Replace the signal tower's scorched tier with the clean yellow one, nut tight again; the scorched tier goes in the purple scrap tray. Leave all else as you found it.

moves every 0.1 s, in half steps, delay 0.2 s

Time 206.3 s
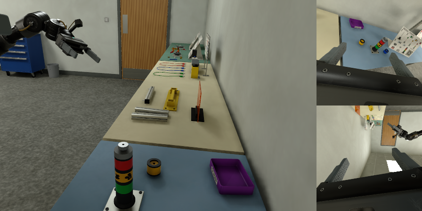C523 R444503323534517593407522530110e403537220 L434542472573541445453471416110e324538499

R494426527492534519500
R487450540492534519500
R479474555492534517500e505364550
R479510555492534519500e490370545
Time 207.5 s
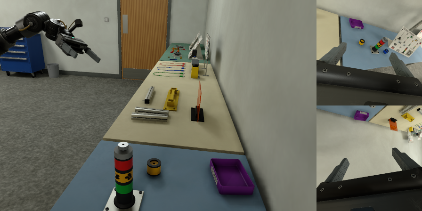C523 R440514335572549549443501582110e400473242 L434542472573541445453471416110e324538499

R499564494495522513500e483446568
R499540494496516507500e489464549
R499518496e494482525
hold
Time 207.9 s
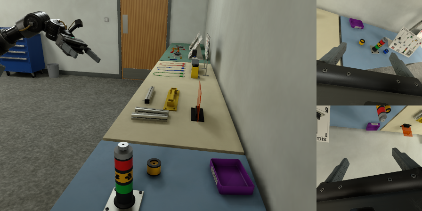C523 R440527334574557535457500590110e397462255 L434542472573541445453471416110e324538499

hold
hold
B501500501
B505500508
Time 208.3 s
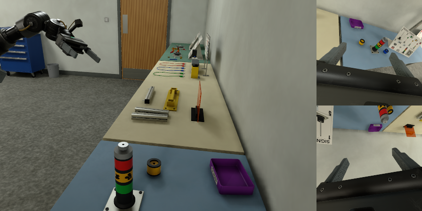C523 R440527334575557534458500591110e397462256 L434542472573541445453471416110e324538499

B513500521
L502500500 B522501537
L504502501 B530501551
R507504504 B536502562
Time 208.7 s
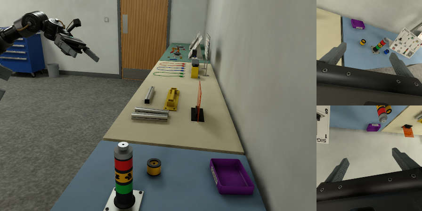C523 R445527339573557538453500588110e407462259 L431542476576541449458471414110e321538498

L502502502 B541503569
B546503577
B546503576
B546503576
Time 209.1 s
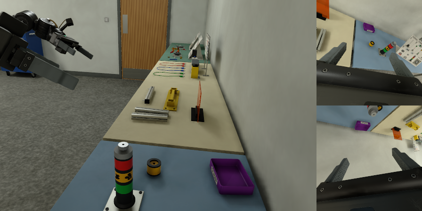C523 R462527360564557552437500578110e439462274 L422542492584541465475471408110e309538491

B544503574
B540503567
B534502557
B527501543
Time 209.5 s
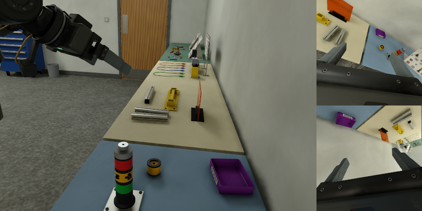C523 R476528385552557564422500563110e472462296 L409542506590541483495471404110e298538481

B519501529
R499498496 L499498496 B509501516
R499498494 L501498496
hold
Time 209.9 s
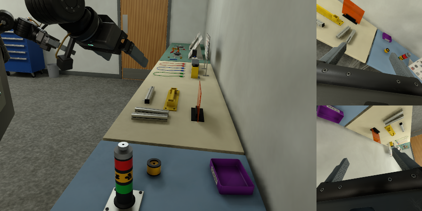C523 R481528398545557568417500555110e484462308 L403542512591541491504471404110e295538477

hold
R500500500
hold
hold
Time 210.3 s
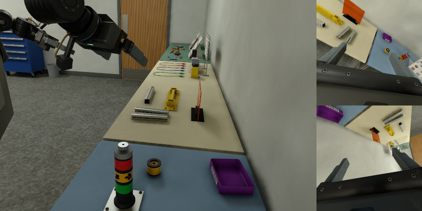C523 R480527397546557568417500555110e484462308 L403542511591541491504471404110e295538477

hold
R500488492495504505460 B500500500
R501480486487506511460
R502486482481510520460
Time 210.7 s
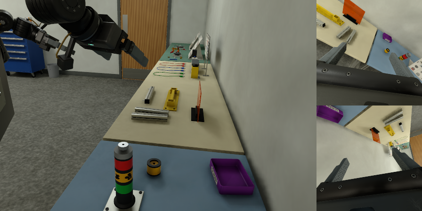C523 R480527396546558567417500556110e484461307 L403542511591541491504471404110e295538477

R502506480476512525460
R501536480473514527469
R500558482473516527500
R500570484473516527500
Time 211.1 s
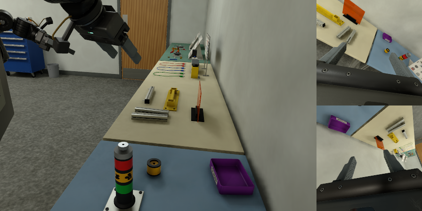C523 R481527393540574554422497562056e483460305 L403542511591541491504471404110e295538477

R500572482471516528500
R498572481471514528500
R496570481473514527500e519528535
R496570481473514527500e519530535
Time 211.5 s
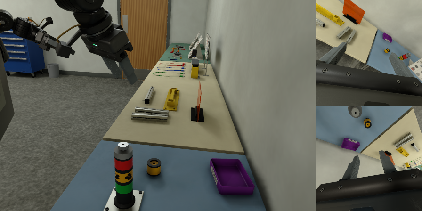C523 R480541389530589536430495571051e487465312 L403542511591541491504471404110e295538477

R498568481473514527500e521534535
R498570481473514529500e522540538
R496570483473516527500e522544538
R496572483474514525500
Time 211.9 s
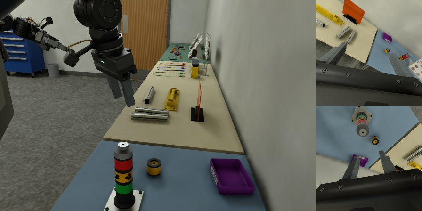C523 R480555386515598516438496578051e491472319 L403542511591541491504471404110e295538477

R495574485476512523500
R498568489484508515500
R499560494
R500536498
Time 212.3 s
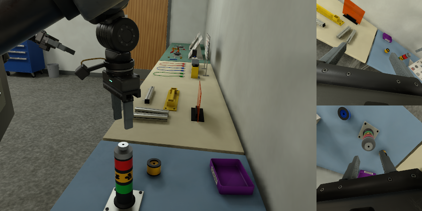C523 R479569383500600500445500583051e496482326 L403542511591541491504471404110e295538477

hold
hold
hold
hold
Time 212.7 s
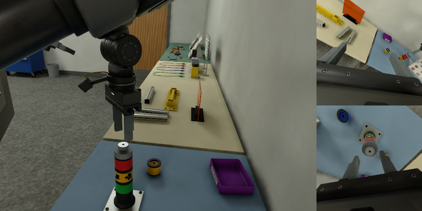C523 R479574383500600500445500583051e497485327 L403542511591541491504471404110e295538477

R500516500500500500494
R498532502
R498542502
R500540502
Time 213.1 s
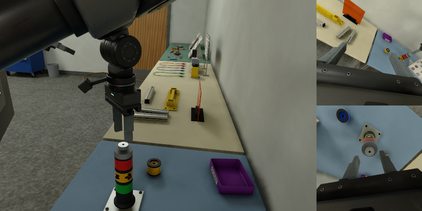C523 R479576383500600500445500583045e498487328 L403542511591541491504471404110e295538477

R500534500
R498528498500508500500
R500514498500544500500
R500506498500584500500e504508501
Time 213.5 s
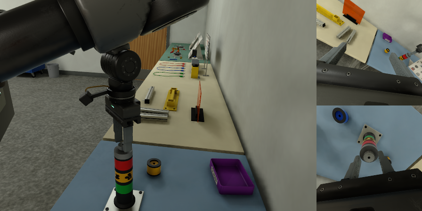C523 R479583383500600500446500584045e499492330 L403542511591541491504471404110e295538477

R500500500500610500500
R500500500500616500500e496490501
R500500500500618500500e496490501
R500500500500610500500
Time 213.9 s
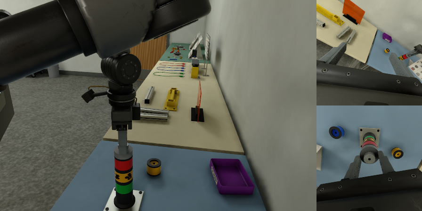C523 R479584383500600500508500600045e500493330 L403542511591541491504471404110e295538477

R498500500500574500500
R500500500500532500500
hold
R500500500500500500460
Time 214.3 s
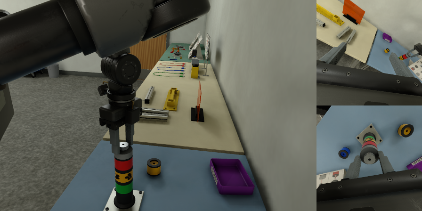C523 R479584383500600500557500582045e500493330 L403542511591541491504471404110e295538477

R500500500500498500460
R500500498500500500460
R500500498500500500464
hold
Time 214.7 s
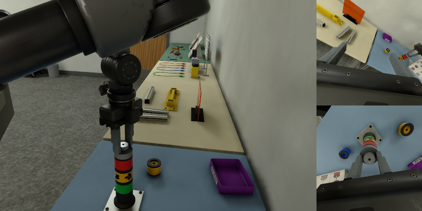C523 R479584383500600500556500583028e500493330 L403542511591541491504471404110e295538477

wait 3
R500500498500454500500e496490499
R500500498500408500500
R500500498500380500500
R500500498500376500500e492484500
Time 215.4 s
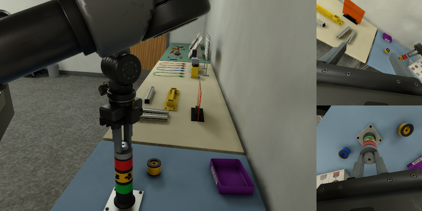C523 R479584383500600500541500591027e499492330 L403542511591541491504471404110e295538477

R500500500500376500500
R500500500500376500500
R500500500500378500500
R500500500500378500500e491482502
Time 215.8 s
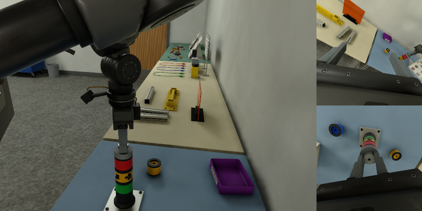C523 R479584383500600500460500592027e498489330 L403542511591541491504471404110e295538477

R500500500500376500500
R500500500500376500500
R500500500500376500500
R500500500500376500500e489482504
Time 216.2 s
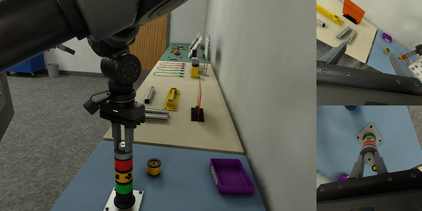C523 R479584383500600500406500533027e496486331 L403542511591541491504471404110e295538477

R498500502500376500500
R498500502500376500500
R498500502500376500500
R498500502500376500500e487482505
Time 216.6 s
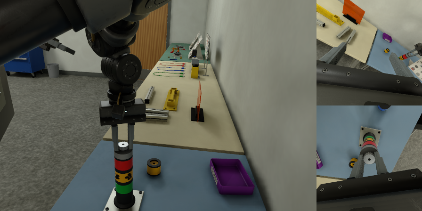C523 R479584383500600500412500453027e495483331 L403542511591541491504471404110e295538477

R498500500500376500500
R498500500500376500500
R498500500500376500500
R498500500500384500500
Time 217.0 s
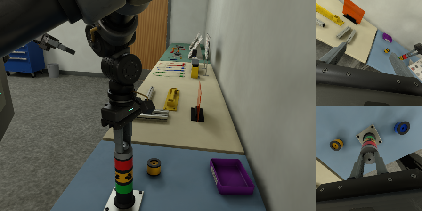C523 R479584383500600500475500403027e492480332 L403542511591541491504471404110e295538477

R498500500500422500500e490488506
hold
R498500500500494500500
hold
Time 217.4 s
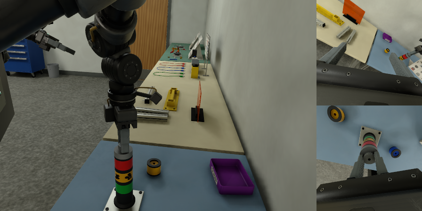C523 R479584383500600500539500408027e491478333 L403542511591541491504471404110e295538477

hold
R498500500500502500510
R498500500500512500509
R498500500500550500500
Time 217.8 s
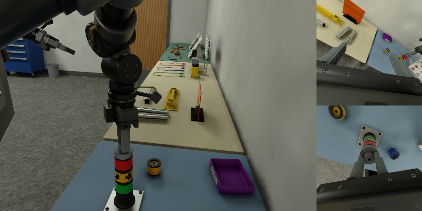C523 R479584383500600500540500408027e491478333 L403542511591541491504471404110e295538477

R500500498500590500500
R502500498500612500500
R502500500500618500500e509512498
R500500500500618500500
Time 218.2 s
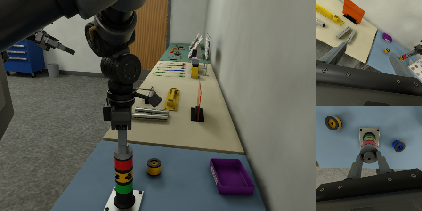C523 R479584383500600500491500400036e493480332 L403542511591541491504471404110e295538477

R498498500500620500500
R500498500500618500500
R500500500500620500500e509512498
R502500498500618500500
